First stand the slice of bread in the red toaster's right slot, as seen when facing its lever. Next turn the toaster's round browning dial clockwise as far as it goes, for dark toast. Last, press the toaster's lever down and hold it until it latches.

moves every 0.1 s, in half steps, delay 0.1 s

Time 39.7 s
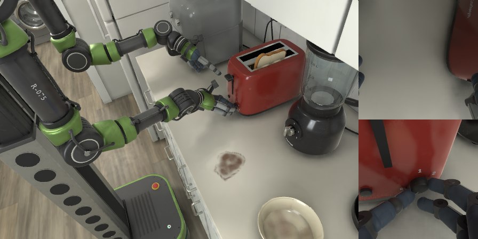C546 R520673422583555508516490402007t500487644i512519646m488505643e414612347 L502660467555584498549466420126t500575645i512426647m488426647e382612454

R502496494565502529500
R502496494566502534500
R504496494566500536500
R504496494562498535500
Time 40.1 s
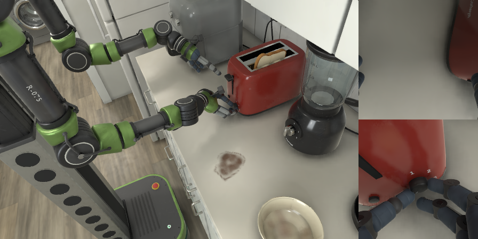C546 R520673422574562526514524404007t500487644i512518646m488504643e413612347 L502660467555584498549466420126t500575645i512426647m488426647e382612454

R504496494556498533500
R504496496547498527500
R504496496535500520500t500512495i500485495
R502494496521500511500
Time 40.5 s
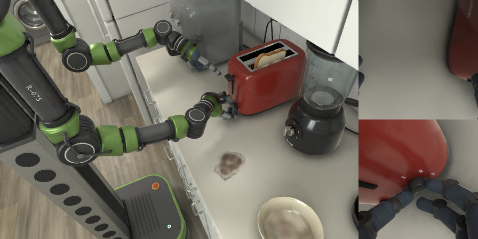C546 R520673422562563546508554416007t500486644i512517646m488504643e415612348 L502660467555584498549466420126t500575645i512426647m488426647e382612454

R502494498
hold
hold
hold
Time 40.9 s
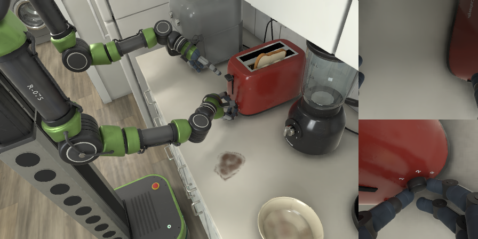C546 R520673422559562552505561421007t500486644i512517646m488504643e416612349 L502660467555584498549466420126t500575645i512426647m488426647e381612454

Rt500508497i500490497
Rt500502499i500498499
Rt500499500i500501500m500501500
Rt500498500i500502500m500503500
Rt500497500i500503500m500504500
Rt500495500i500505500m500509501
Rt500490500i500508500m500514503
